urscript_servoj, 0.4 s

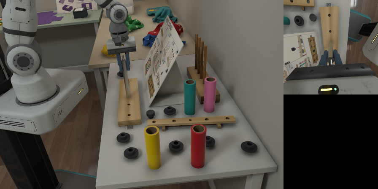R joints -36 12 136 0 32 -77, 344 207 168, 0 0 -100, -92 -39 0, 20. Torso joints 531. Camera 734 -673 623, -30 80 -53, 95 29 -9
servoj([-0.6284, 0.2132, 2.3650, -0.0001, 0.5630, -1.3379])
rq_move(210)
set_torso([0.531])

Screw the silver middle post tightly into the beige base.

servoj([-0.6269, 0.2118, 2.3679, -0.0011, 0.5614, -0.3432])
rq_move(219)
